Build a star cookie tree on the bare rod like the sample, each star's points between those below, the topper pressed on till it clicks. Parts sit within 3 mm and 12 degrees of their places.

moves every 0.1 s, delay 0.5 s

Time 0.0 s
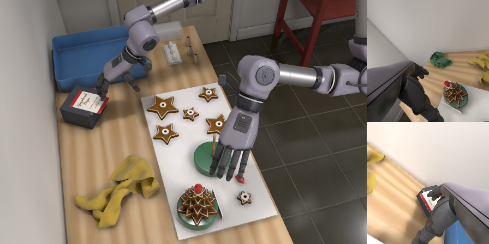C551 R446729468500600500403500474096t515488623i526605624m505606625r484606622l460602603e527656529 L525695383491600496540507592096t515512623i526395624m505394625r484394622l460398603e617669426

hold
Lm500502500
Lm500519499r501511501l500502501
Lm500544485r504542494l505524507
Lm500556462r505563467l511553495
Li500501500m500542456r504552447l512561467
Lm500519468r501523457l507539453
Lr500504478l502511465
Li500499500m500501494r500501493l499498485
Lm500500495r500500495l500499494
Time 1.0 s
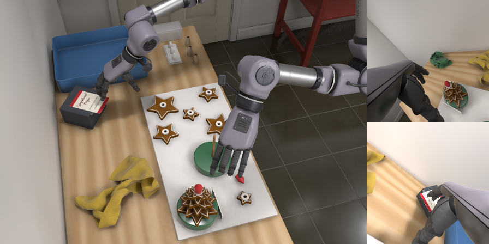C551 R446729468500600500403500474096t515488623i526605624m505606625r484606622l460602603e527656529 L525695383491600496540507592086t515512623i526395624m505427618r486422620l463412609e617669426

hold
Lr500499498
hold
hold
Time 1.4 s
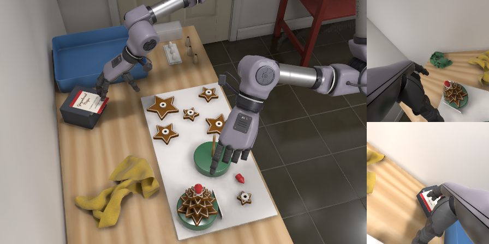C551 R446729468500600500403500474096t515488623i526605624m505606625r484606622l460602603e527656529 L525695383491600496539507592071t515512623i526396625m505457578r489460571l473463564e617669426

B500499500
B498493497
B494482491
B489470486
B485459481
B483451477
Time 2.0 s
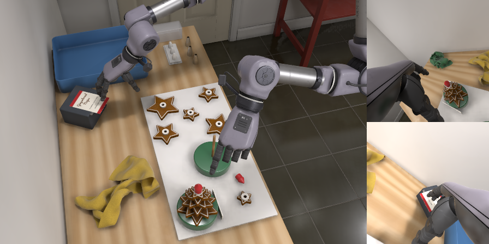C551 R446729468500600500403500474096t515488623i526605624m505606625r484606622l460602603e527656529 L525695383491600496540507592072t515512623i526395625m505457574r489460566l473462560e617669426

B481445474
B479442473
B478440472
B479441472
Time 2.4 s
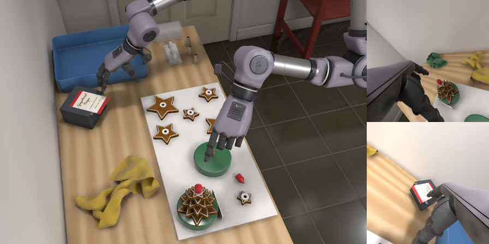C551 R445729482500600500403500477096t515488623i526605624m505606625r484606622l460602603e528656538 L521695395491600497542507590071t515512623i526395625m505457574r489460566l473462560e615669433

B480445474
B483452477
B486460481
B490469486
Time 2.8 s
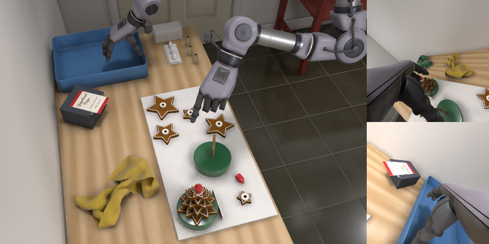C551 R445729520500600500401500485096t515488623i526605624m505606625r484606622l460602603e532656568 L514695427491600497549507587071t515512623i526395625m505457574r489460566l473462560e611669456

B494482491
hold
hold
hold
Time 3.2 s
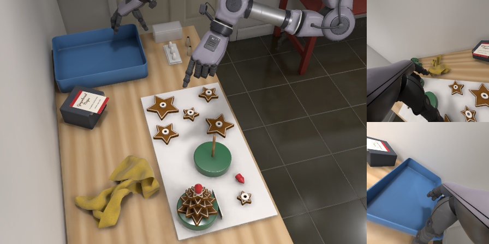C551 R448729555500600500400500492096t515488623i526605624m505606625r484606622l460602603e538656597 L510695457491600498556507583071t515512623i526395625m505457574r489460566l473462560e608669480

hold
hold
hold
R500501500 L500501500
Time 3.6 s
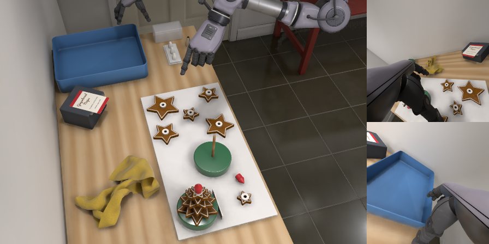C551 R450729566500600500400500495096t515488623i526605624m505606625r484606622l460602603e541656609 L509696466491600498558507582071t515512623i526395625m505457574r489460566l473462560e608669490

R500506500e500506500 L500506500e500506500
R500513500e500514500 L500514500e500514500
R500521500e499519500 L500521500e500520501
R500525500e497519501 L500525500e501522502
R500525500e498520501 L500525500e501522502
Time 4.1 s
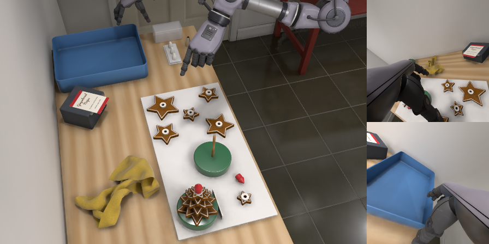C551 R449729565500600500400500494096t515488623i526605624m505606625r484606622l460602603e541656608 L509695466491600498557507582071t515512623i526395625m505457574r489460566l473462560e608669489

R501523500e499521500 L500522500e500521501
R500520500e500521500 L500519500e500520500
R500516500e503523499 L500516500e499520498
R500508500e504518499 L500508500e499513496
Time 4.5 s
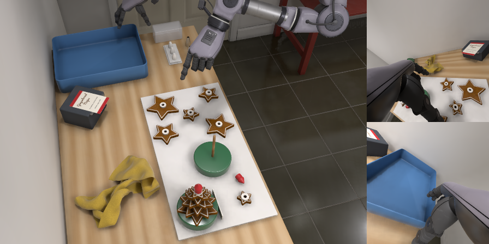C551 R450735565500600500400500495096t515488623i526605624m505606625r484606622l460602603e541661608 L509701466491600498557507582071t515512623i526395625m505457574r489460566l473462560e608674489

hold
hold
hold
hold
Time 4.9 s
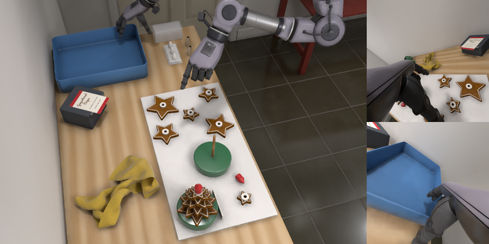C551 R450745565500600500400500494096t515488623i526605624m505606625r484606622l460602603e540670609 L509711466491600498557507582071t515512623i526395625m505457574r489460566l473462560e608684490

L500496501501496501500t500499500i500501500
L498491502501492503500t500496501i500504501
L495491504502488505500t500493501i499507501
L491496506503485506500t500491501i499507501
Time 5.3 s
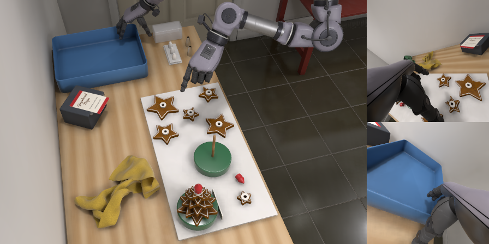C551 R449747565500600500400500494096t515488623i526605624m505606625r484606622l460602603e541674608 L509713466491600498558507582071t515512623i526395625m505457574r489460566l473462560e608687489

L488505507502484506500i500506500
L485512509502484506500t500495500i500504500
L484518512503484506500t500497500i500504500
L484521512502484506500t500489501i499510501m500500499r500500499l500500499
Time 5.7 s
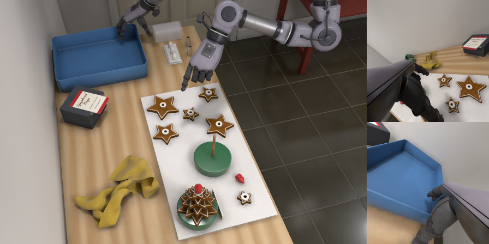C551 R450747565500600500400500495096t515488623i526605624m505606625r484606622l460602603e541674608 L509711466489599499553507585069t515511623i526397625m505457574r489460566l473462560e607688490

L485524511502484506500t500499500i500501500m500500501
L487525509502485506500i500499500
L488527508502484507500m500500501
L490528507503484507500r500500501l500500501
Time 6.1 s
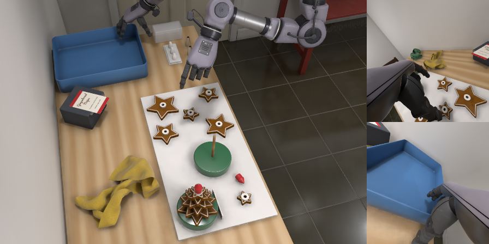C551 R450747565500600500400500495096t515488623i526605624m505606625r484606622l460602603e541674608 L503712469480598499531507595056t515502624i525405626m505457574r489460566l473462560e599693503

L491529507503484506500
L492529506502484506500
L493529506502484506500
L494528505503485506500
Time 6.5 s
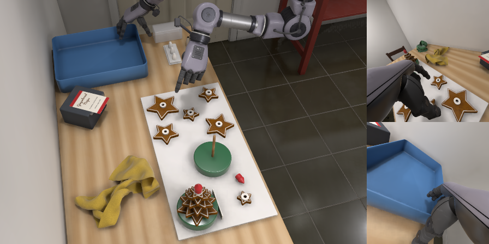C551 R449747565500600500400500494096t515488623i526605624m505606625r484606622l460602603e541674608 L497722474472596497507505600050t515497625i525409626m505457575r489460566l473462559e591696516

L496521503502489505500
L497515502501492503500
L499508501501496501500
hold
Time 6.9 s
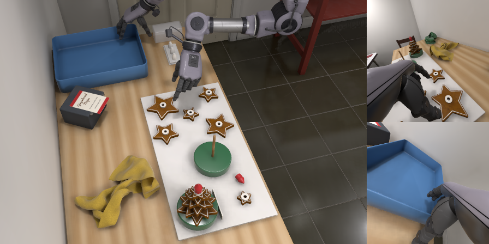C551 R449747565500600500400500494096t515488623i526605624m505606625r484606622l460602603e541674608 L492735476464593492482501598052t515499624i525408626m505457575r489460566l473462560e585696523

L500501500
hold
hold
hold
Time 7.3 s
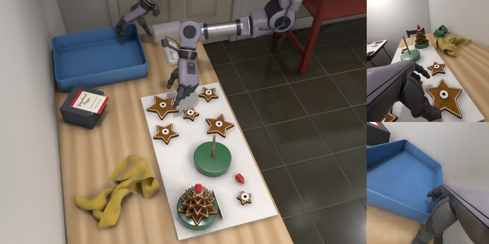C551 R450747565500600500400500494096t515488623i526605624m505606625r484606622l460602603e541674608 L490745478459590488464496593052t515499624i525408626m505457575r489460566l473462560e580695526

L495507498
L489513496
L488516496
L492516498t500498500
L496514499t500495500i500503500
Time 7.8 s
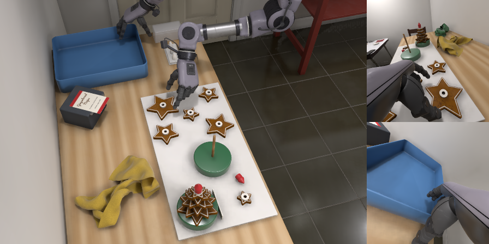C551 R450747565500600500400500494096t515488623i526605624m505606625r484606622l460602603e541674608 L490745478459590488464496593052t515499624i525408626m505457575r489460566l473462560e580695526

L498511499t500495500
L499506499t500495500i500503500
L500503500t500495500i500503500
Lt500495500i500503500
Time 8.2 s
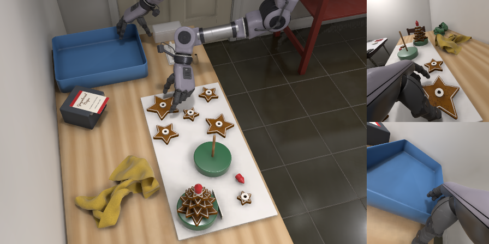C551 R449747565500600500400500495096t515488623i526605624m505606625r484606622l460602603e541674608 L486750477459590488464496593052t515499624i525408626m505457575r489460566l473462560e575694525

Li500503500
Lt500496500i500504500
hold
Li500504500
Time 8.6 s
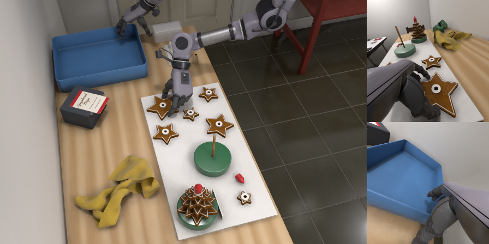C551 R450747565500600500400500494096t515488623i526605624m505606625r484606622l460602603e541674608 L485755476459590488464496593046t515494624i524410626m505457575r489460566l473462560e573693524

Li500502500
Lt500491500i500509500m500500497r500500498l500500498
Lt500484499i499515499r500500497
Lt500483499i499517499m500500497l500500497
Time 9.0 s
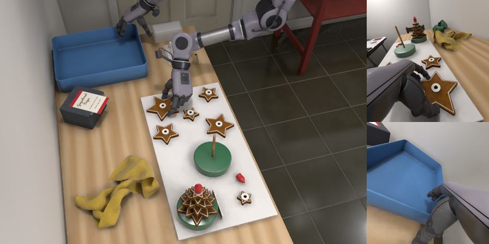C551 R449747565500600500400500494096t515488623i526605624m505606625r484606622l460602603e541674608 L485755476459590488464496593042t516492624i524413626m505457575r489460566l473462560e573693524

Lt501482498i499517498m500500497r500500497
Lt501482498m500500497r500500497l500500498
Lt501481498m500500497l500500498
L502495499t501482498m500500497r500500497l500500498
L504484496
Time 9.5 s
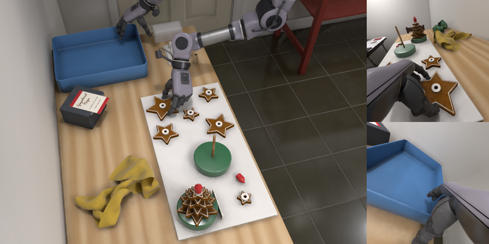C551 R449747565500600500400500495096t515488623i526605624m505606625r484606622l460602603e541674608 L485754476459590488464496593038t515490624i524416626m505457572r489460564l473462557e573693524

L508474488m500500497r500499497l500499498
L514470478
L520468472t503483498i499517498m500500497r500499498l500499498
L522466469
L522467469m500499498r500499498l500499498
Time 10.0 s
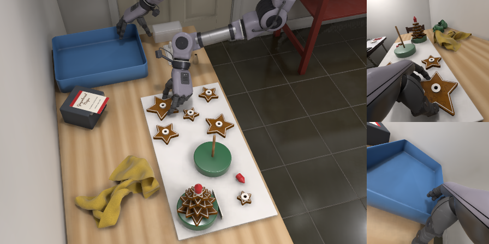C551 R449747565500600500400500494096t515488623i526605624m505606625r484606622l460602603e541674608 L485754476459590489464496593038t514489624i524416626m505457568r489460561l473462555e574694524

L522467469
L522466468
L522467468
L524470466
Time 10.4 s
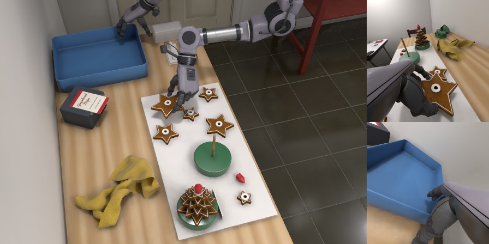C551 R450747565500600500400500494096t515488623i526605624m505606625r484606622l460602603e541674608 L491741468459590488464496593037t514489624i524416626m505457565r488459558l473461553e581695518

L526475463
L527483462
L528490460t504483498r500499500l500499499
L529497460
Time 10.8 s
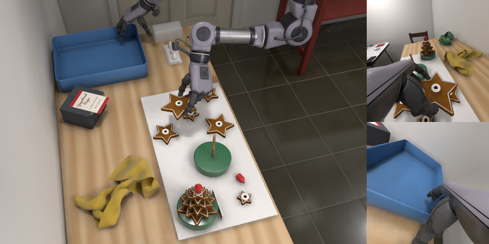C551 R450747565500600500400500494096t515488623i526605624m505606625r484606622l460602603e541674608 L502725453459590488464496593038t514489624i524416626m505456563r488458556l472460551e594691497

L529502460
L524504466
L518503475
L510502487
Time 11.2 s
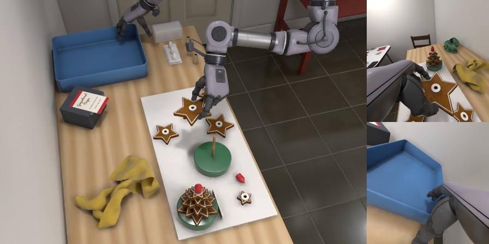C551 R449747565500600500400500494096t515488623i526605624m505606625r484606622l460602603e541674608 L512716439459590488464496593038t514489624i524416626m505456563r488458556l472460551e604681479

L504502494
hold
hold
hold
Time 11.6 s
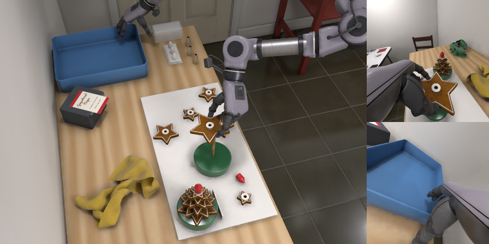C551 R450747565500600500400500494096t515488623i526605624m505606625r484606622l460602603e541674608 L524716422459590488464496593038t515489624i524416626m505456563r488457556l472459550e615656457

L501503503499500503500
L501507505499499504500
L501510504499499503500
L500511501
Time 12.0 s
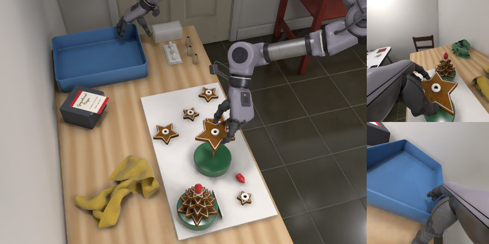C551 R450747565500600500400500495096t515488623i526605624m505606625r484606622l460602603e541674608 L526717419459590488464496593038t516489624i524416626m505456563r488457556l472459550e616649453

L500516499
L500523500
L500530501
L500533500
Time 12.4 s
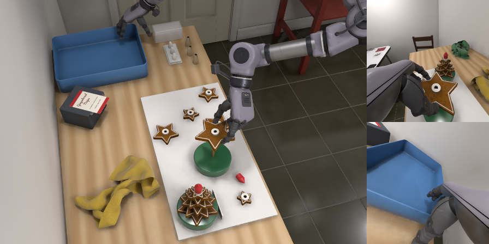C551 R450747565500600500400500494096t515488623i526605624m505606625r484606622l460602603e541674608 L526719420456589487464495593038t516489624i524416626m505456563r488457556l472459550e617655456

L500535500
L500534500t502487499i499513499
L500530501t501496500i500504500
L500523501t500501500i500499500
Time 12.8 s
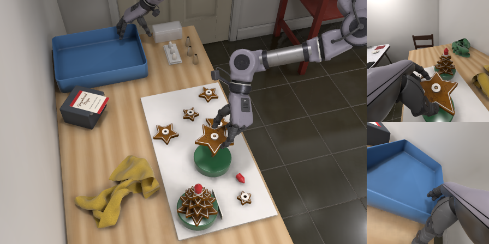C551 R449747565500600500400500494096t515488623i526605624m505606625r484606622l460602603e541674608 L526726420455588487464495593038t516489624i524416626m505456563r488457556l472459550e618663462

L501513500
L501506499t500501500
L500501499i500499500
L500501500t500502500i500497500
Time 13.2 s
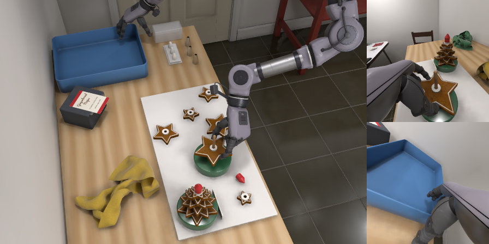C551 R450747565500600500400500494096t515488623i526605624m505606625r484606622l460602603e541674608 L526741420455589487464495593038t516489624i524416626m505456563r488457556l472459550e614676474

L500501501500500500500t500507500i501493500m500501503r500501503l500501503
Lt500509500i501493500m500500506r500502506l500501504
Lt499509500m500500506r500503507l500501504
L500498500t499503500m500500506r500502506l500501505
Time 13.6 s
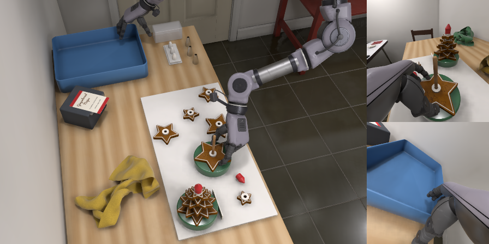C551 R450747565500600500400500494096t515488623i526605624m505606625r484606622l460602603e541674608 L526747420455588487464495593042t515491624i524414626m505456563r488457556l472459550e612680478

L500487502500498500500t500499500m500500505r500501504
L502478508500496500500i500501500m500500505r500500503l500502504
L506483526501492499500t500495500i500505500m500500503
L511493544502487498500l500501502
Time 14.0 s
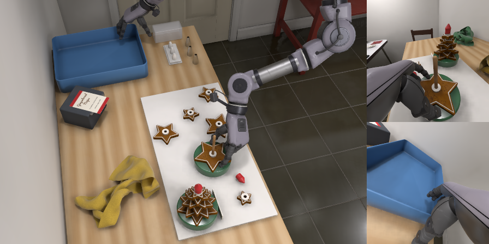C551 R449747565500600500400500495096t515488623i526605624m505606625r484606622l460602603e541674608 L526747420455588487464495593053t515500624i525407626m505456568r489459561l472460554e612680478

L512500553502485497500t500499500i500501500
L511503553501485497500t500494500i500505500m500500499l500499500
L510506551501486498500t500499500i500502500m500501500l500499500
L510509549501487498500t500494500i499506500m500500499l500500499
